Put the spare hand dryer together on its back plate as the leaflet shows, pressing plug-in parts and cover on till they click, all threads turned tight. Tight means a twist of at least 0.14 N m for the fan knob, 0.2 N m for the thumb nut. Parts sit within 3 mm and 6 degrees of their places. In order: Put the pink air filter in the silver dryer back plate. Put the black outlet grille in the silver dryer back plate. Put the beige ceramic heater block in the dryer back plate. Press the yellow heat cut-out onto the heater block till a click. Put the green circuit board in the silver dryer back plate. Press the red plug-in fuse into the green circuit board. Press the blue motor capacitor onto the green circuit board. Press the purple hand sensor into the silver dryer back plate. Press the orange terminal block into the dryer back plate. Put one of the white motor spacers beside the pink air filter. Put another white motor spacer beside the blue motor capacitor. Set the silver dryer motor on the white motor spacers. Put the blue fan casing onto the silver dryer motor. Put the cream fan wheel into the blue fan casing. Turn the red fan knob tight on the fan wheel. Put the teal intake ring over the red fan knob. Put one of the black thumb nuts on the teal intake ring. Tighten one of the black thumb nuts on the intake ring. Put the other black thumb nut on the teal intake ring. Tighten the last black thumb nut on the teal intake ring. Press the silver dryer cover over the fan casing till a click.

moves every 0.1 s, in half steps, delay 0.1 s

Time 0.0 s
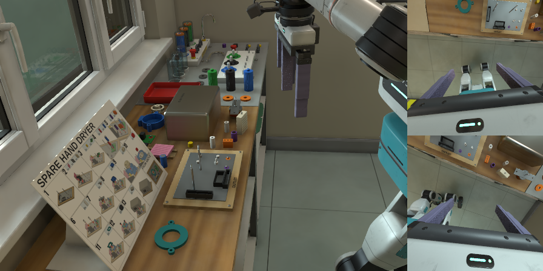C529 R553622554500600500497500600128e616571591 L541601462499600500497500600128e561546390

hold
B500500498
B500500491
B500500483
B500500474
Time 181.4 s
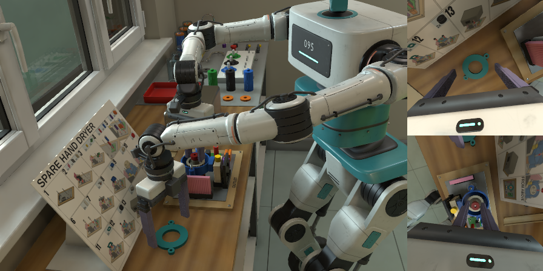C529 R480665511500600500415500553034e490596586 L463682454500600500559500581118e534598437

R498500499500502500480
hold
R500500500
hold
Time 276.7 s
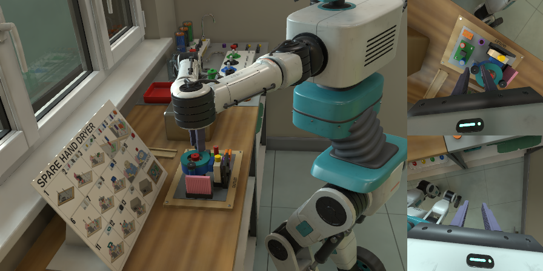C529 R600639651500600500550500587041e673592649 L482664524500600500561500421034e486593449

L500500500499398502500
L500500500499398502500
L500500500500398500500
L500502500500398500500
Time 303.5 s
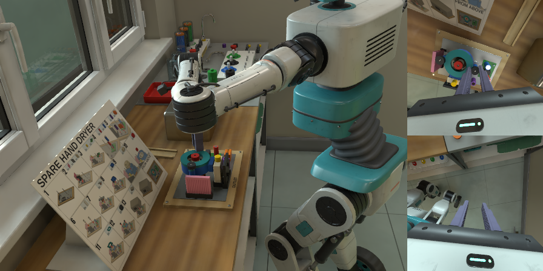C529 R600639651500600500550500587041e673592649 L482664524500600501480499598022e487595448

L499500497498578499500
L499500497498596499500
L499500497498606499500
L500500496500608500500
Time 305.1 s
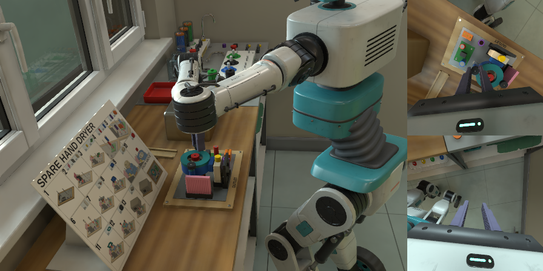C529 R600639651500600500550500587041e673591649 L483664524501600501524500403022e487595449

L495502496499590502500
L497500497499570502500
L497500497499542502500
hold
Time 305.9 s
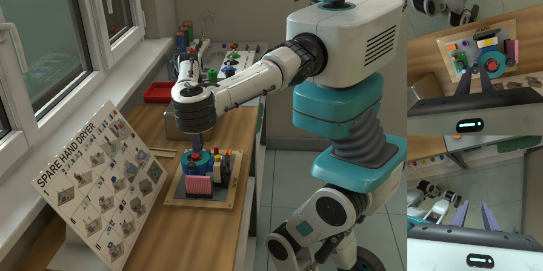C529 R600639651500600500550500587041e673592649 L482664524500600501474501403023e487595448

hold
hold
hold
R498500499500502500460
R491502496500512500500 L499492502
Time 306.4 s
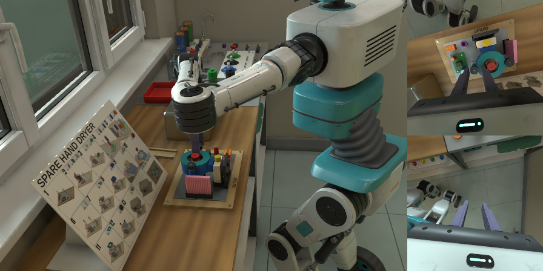C529 R600639651500600500550500587041e673592649 L482664523500600500473500404035e487595448

R481504489500526500500 L499480502
R462506481499548502500 L499466508500496500500
R448508475499568502500 L494458519501490498500e484522521
R439512469499580502500 L484468546501476494500
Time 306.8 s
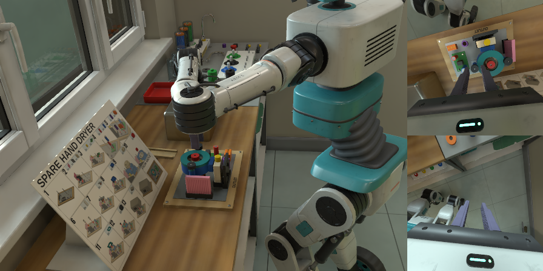C529 R595640648499600500567500574026e668592652 L482660524500600500474500403035e486596449

R436512468499584502500 L473484571501464492465
R435512469498586504500 L469498587502456490500e459566593
R435510469498586504500 L467502595502450490500e464534593
R436510468498586504500 L467500597502448490500e469514587
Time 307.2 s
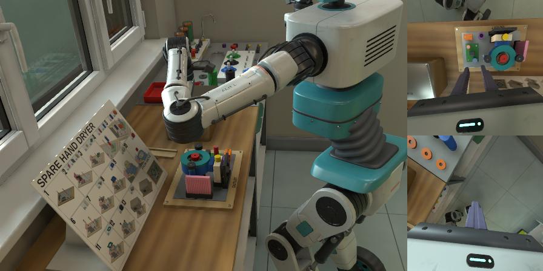C529 R580643641498600501599502513000e649594659 L476655541507600502504502400035e476610470

R436512468498586504500 L465502600504450491500e474500580
R436512468498586504500 L463502600504450491500e481502579
R436510468498586505500 L463500600504448491500e487508579
R436510468496586505500e432500501 L463502600505448489500
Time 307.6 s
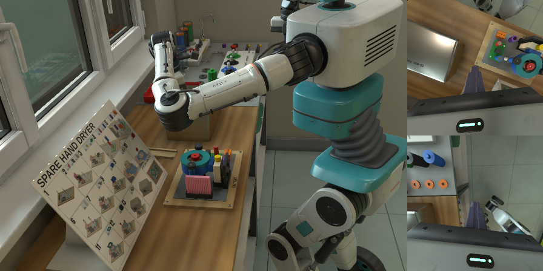C529 R565645634497600501587503451000e633595661 L468655563513599507541501409000e471611489

R436510468496584505500e435498498 L463502600505448489500
R436510468497584503500e434500495 L463502600504448491500
R437512468496586505500 L463504600503448493500
R437514468496586505500 L460506601504448491500
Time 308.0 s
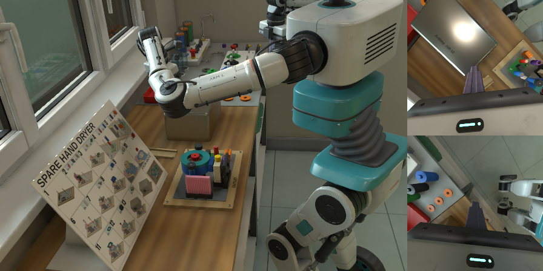C529 R551648626496600501540503408000e618595660 L461655584518597515573497432000e472611508

R436510468496586505500 L460502601506448492500
R436510468494586504500 L462502597506450492500
R436512468494584504500 L463502589505454493500
R436512468494584504500 L470502568504464495500
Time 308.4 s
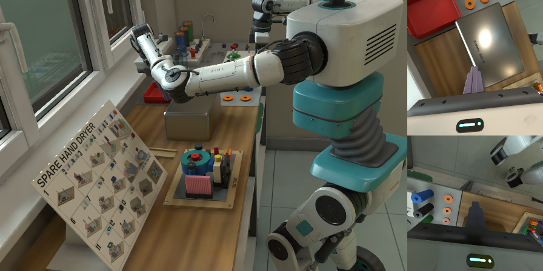C529 R539650620494600501483500401000e607596657 L454656603518596523591492459000e474609523

R436510468496586505500 L480502541503478497500
R436510468496586505500 L488502519503488499500
R436512468494584504500
R437512468493584506500
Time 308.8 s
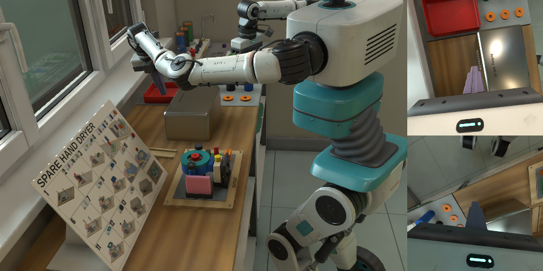C529 R523653612493600502422495437000e590598648 L450656614517595528597489477000e478606532

R437510470493584506500
R437510470493582506500
R441510470494576504500
R458508477495558502500 L500500500
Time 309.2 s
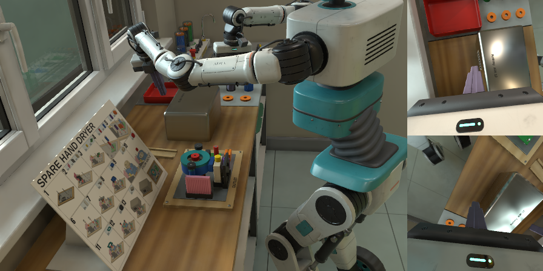C529 R509655605491600502401491495000e579600639 L449656614516595528597490477000e478606532

R475504487497536503500
R489500495498516504500
hold
R500500500500500500500
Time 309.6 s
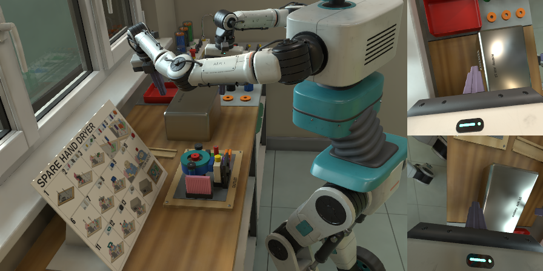C529 R504656603490599502402490519000e576600637 L449656614516595528597490477000e478606532

R500500500
R500500500500500500500
R500502500 L500502500
R500510500 L503510499
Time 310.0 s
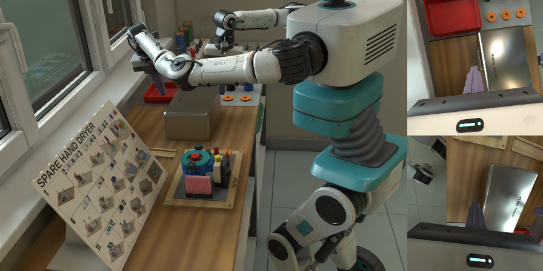C529 R504656603490599502402490519000e576600637 L449656614516595528597490477000e478606532

R497524501 L504524500
R496536500 L507536499
R496546500 L510544498
R493548501 L510548498
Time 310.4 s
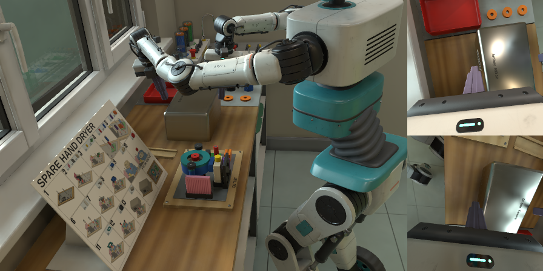C529 R503663603490599502402490519000e576604636 L451663613517595528597490477000e478610530

R490544502 L510544498
R490534502 L512534499
R487520501 L512522497
R487510501 L512510497
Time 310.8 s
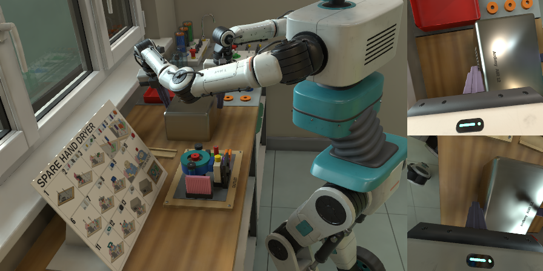C529 R501671603490599502402490519000e575607634 L454671613516595528597490477000e479615528

R488504503 L512504497
R490500502 L512500497
R490500502 L514500497498502499500
R490500502501502503500
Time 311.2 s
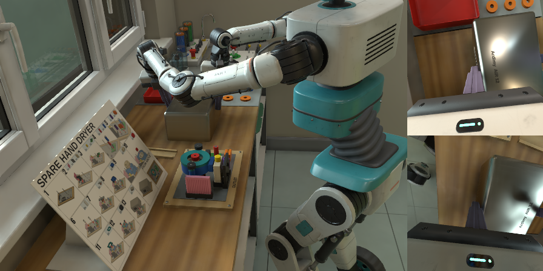C529 R500671603491600501402491519000e574607633 L455671612515595528597492478000e478616526

R490500502
hold
hold
R490496502 L513498499
R490492502 L513494499
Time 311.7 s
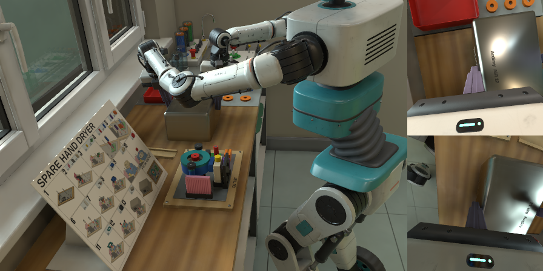C529 R500671603492600502402492520000e574607633 L455671612514595528597492478000e478617526

R490484502 L513486499
R490476502 L513478501
R490472502 L513476501
R489472504 L513476501
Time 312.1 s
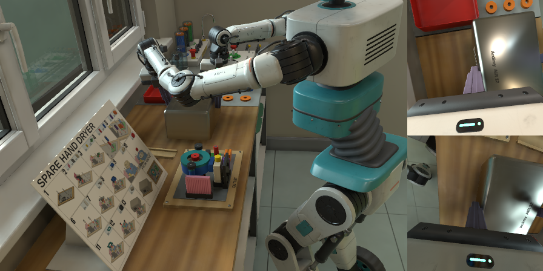C529 R500668603492600501402492520000e574606633 L455668612514595528597492478000e478615526

R489476504 L513482501
R490482502 L513488501
L513492501
hold
